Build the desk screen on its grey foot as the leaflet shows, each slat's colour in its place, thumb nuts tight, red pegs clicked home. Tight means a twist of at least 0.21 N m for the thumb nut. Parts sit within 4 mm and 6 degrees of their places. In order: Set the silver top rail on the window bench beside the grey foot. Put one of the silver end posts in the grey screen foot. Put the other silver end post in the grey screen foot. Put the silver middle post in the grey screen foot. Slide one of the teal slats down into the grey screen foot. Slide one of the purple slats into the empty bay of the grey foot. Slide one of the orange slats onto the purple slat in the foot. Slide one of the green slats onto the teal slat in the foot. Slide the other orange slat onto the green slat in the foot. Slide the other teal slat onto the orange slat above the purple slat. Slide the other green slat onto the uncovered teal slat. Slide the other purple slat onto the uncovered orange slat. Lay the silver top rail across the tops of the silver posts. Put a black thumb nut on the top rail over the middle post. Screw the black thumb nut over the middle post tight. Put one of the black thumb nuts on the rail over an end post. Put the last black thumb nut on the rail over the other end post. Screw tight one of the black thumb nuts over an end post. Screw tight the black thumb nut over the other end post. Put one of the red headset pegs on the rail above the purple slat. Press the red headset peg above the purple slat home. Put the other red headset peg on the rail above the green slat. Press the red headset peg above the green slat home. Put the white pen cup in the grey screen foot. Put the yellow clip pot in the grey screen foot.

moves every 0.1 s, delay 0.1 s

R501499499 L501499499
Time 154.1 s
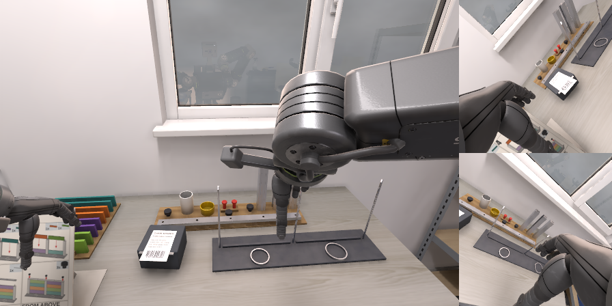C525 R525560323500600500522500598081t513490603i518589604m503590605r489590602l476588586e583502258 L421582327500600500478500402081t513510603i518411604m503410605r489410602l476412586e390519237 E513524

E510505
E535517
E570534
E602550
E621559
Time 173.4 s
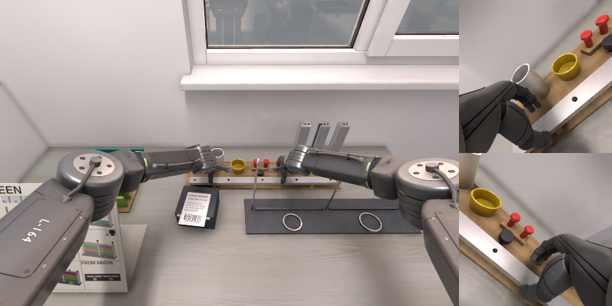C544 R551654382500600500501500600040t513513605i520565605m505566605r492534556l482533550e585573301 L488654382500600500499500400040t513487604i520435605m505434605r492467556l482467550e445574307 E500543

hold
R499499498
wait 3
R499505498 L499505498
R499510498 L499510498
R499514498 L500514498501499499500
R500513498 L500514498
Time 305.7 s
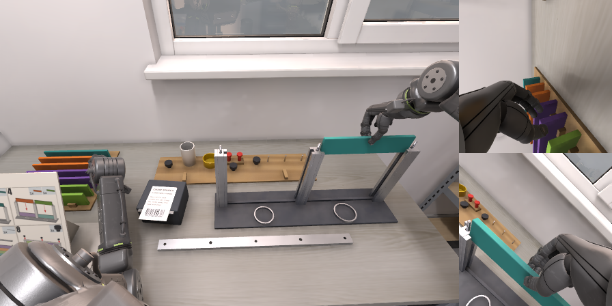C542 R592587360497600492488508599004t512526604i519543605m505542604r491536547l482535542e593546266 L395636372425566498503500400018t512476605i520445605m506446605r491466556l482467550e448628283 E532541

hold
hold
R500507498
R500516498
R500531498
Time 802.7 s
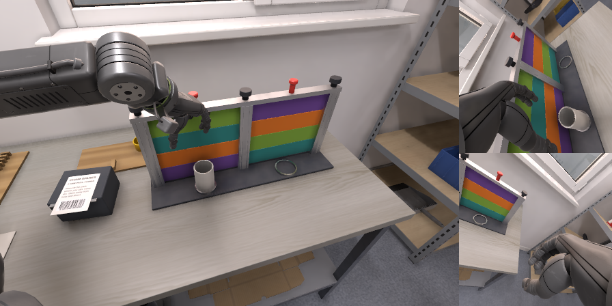C542 R598545298500600500519500598021t513522604i520556605m506557606r492534555l482533550e626528212 L482570343486598515430501428069t513502605i520420605m505420605r492466555l482467549e400535299 E520541

L467445496499503500500e488494481
L457458511500505500500e485505482
L449474524500506501500e485513485
L446491534500507501500
L446504539500507501500
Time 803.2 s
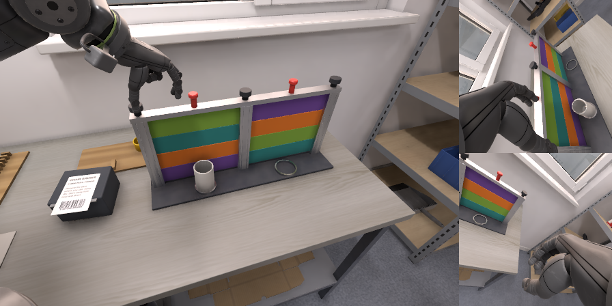C542 R598545298500600500519500598021t513522604i520556605m506557606r492534555l482533550e626528213 L469550344487598515426501432069t513502605i520420605m505420605r492466556l482467550e394534292 E520541

L450515542500506500500
L454524543501506500500
L460533543501505501500
L466540542501505501500
L473547540501504501500
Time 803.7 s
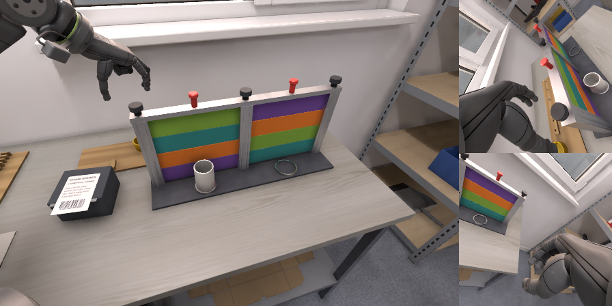C542 R598545298500600500519500598021t513522604i520556605m506557606r492534555l482533550e627528212 L449555361488598516420501440069t513502605i520420605m505420605r492466556l482467550e391543290 E520541

L478551539501503501500
L481554538501503501500
L483554537
L483555537501503500500
L484555537501503500500e516500521
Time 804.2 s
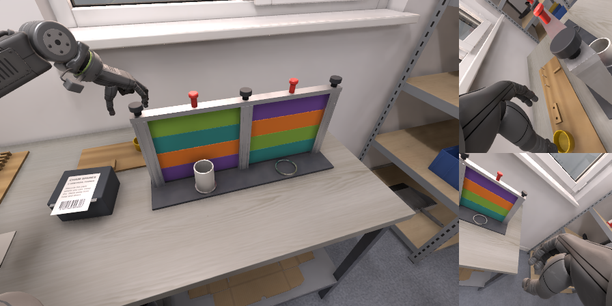C542 R598545298500600500519500598021t513522604i520556605m506557606r492534555l482533550e627528212 L439576378489598517417500444069t513502605i520420605m505420605r492466556l482467550e393546293 E520541

L483555537501503500500e520503526
L484555536501502501500
L486553530501502501500
L491549522
L495540512
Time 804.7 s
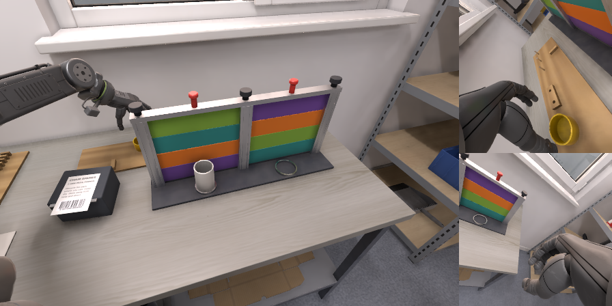C542 R598545298500600500519500598021t513522604i520556605m506557606r492534555l482533550e626528212 L432599393490598517415500448069t513502605i520420605m505420605r492466556l482467550e401548303 E520541

L498529505
L500517501
hold
L501502499500500500500
hold
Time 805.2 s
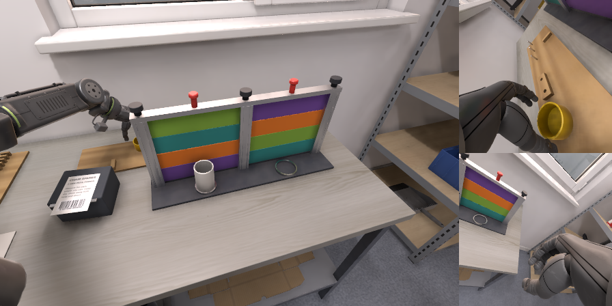C542 R598545298500600500519500598021t513522604i520556605m506557606r492534555l482533550e627528212 L431611397489598518414500448069t513502605i520420605m505420605r492466556l482467550e404553307 E520541

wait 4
L501499498
hold
hold
hold
L501505499
L501511499
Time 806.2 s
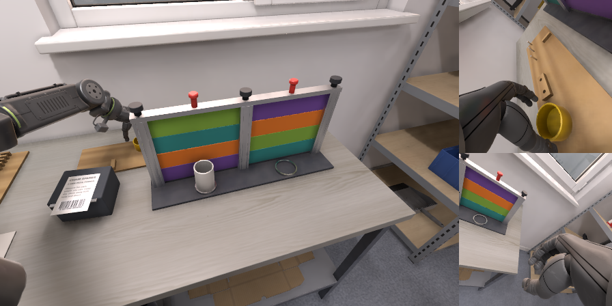C542 R598545298500600500519500598021t513522604i520556605m506557606r492534555l482533550e626528212 L431611396489598518414500448069t513502605i520420605m505420605r492466556l482467550e404553307 E520541

L501516499
L501516499
L501511499
hold
hold
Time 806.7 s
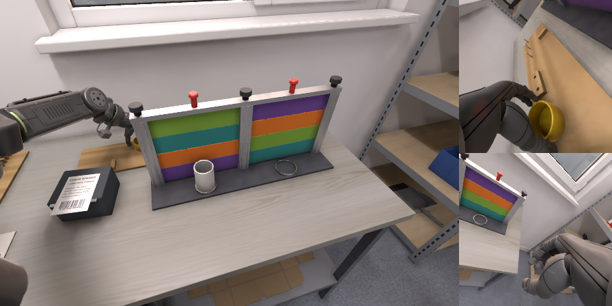C542 R598545298500600500519500598021t513522604i520556605m506557606r492534555l482533550e627528212 L431617396489598518414500448069t513502605i520420605m505420605r492466556l482467550e405555308 E520541

hold
Lt500498500i500504500m500503500
L500500499t500496500i500506500m500505500
Lt500496500i500506500m500505500
Lt500496500i500506500m500505500
Lt500496500i500506500m500505500
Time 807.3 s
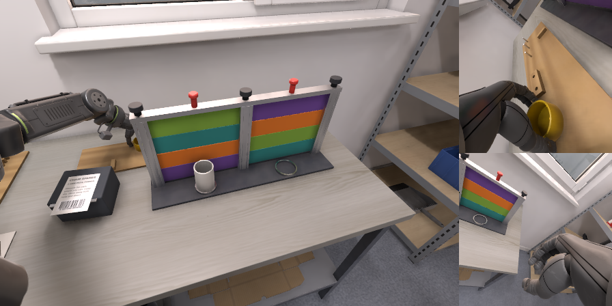C542 R598545298500600500519500598021t513522604i520556605m506557606r492534555l482533550e626528212 L431617396489598518414500448060t513498605i520426605m505424605r492466556l482467550e405555308 E520541

Lt500496500i500506500m500505500
Lt500496500i500505500m500505500
Lt500501500i499500500m500505500
Lm500505500
Lt500497500i500502500m500501500
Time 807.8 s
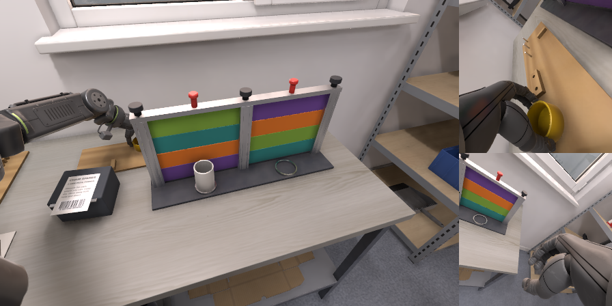C542 R598545298500600500519500598021t513522604i520556605m506557606r492534555l482533550e626528212 L431617396489598518414500448054t513497605i520430605m505431605r492466556l482467550e405555308 E520541

Lt500490500i500504500m500501500r500500498l500500499
Lt500489500i500505500l501500498
Lm500503500r500500497
Lm500504499l501500498
L500494499t501492500r500500498l500500498
L500486499r500500498l500500498e501492501
L500473497r500500498l500500498
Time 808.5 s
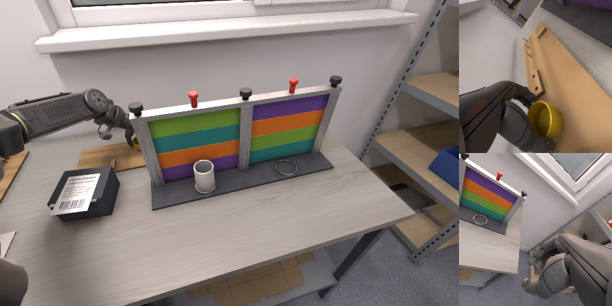C542 R598545298500600500519500598021t513522604i520556605m506557606r492534555l482533550e626528212 L431617396489598518414500448052t513495605i520430605m505431605r492466553l483467547e405555308 E520541

L500460493
L500448488m500503500r500500498l500499499
L499440483
L499436480
L499434479e487484482
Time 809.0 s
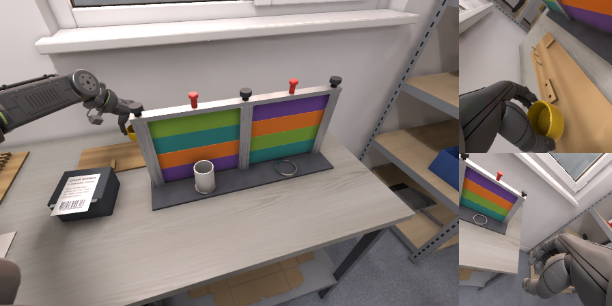C542 R598545298500600500519500598021t513522604i520556605m506557606r492534555l482533550e627528212 L431601394489598518414500448052t513495605i520430605m505431605r492466550l482467545e401549303 E520541

L500433479r500499499l500499499e490485484
L501433479500499500500e493484488
L504434478e495487490
L509435477500499499500e497484491
L517438475500499499500
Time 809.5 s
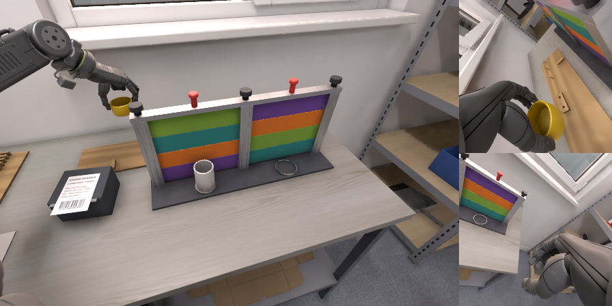C542 R598545298500600500519500598021t513522604i520556605m506557606r492534555l482533550e627528212 L431574385489598519415501448052t513495605i520430605m505431605r492465549l482466544e396543297 E520541

L526441475500498499500
L536449475501497499500
L546457475501497498500
L554467476501497498500
L560477478501496497500
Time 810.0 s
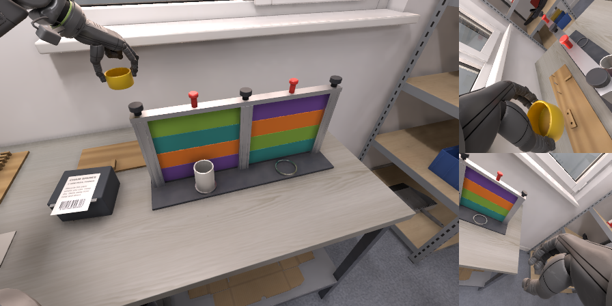C542 R598545298500600500519500598021t513522604i520556605m506557606r492534555l482533550e627528212 L443551376490598519417502445052t513495605i520430605m505431605r492465549l482466544e396537295 E520541

L564485480502496497500e514481508
L565492482502496497500e516480509
L566496482502496497500e519478510
L566498483502496497500e523478512
L567499483502496497500e527477514
